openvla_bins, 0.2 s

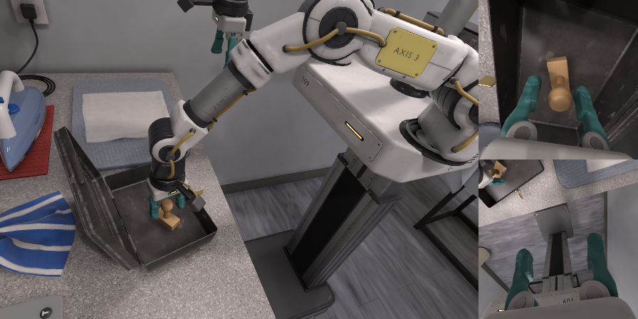R -35 -222 611, -18 72 67, -36 -69 63, 72. L -160 106 627, -18 72 67, -82 27 -51, 44. Camera 584, 18 -72 -67

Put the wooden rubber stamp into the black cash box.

128 128 128 128 128 128 255 128 128 128 128 128 128 163
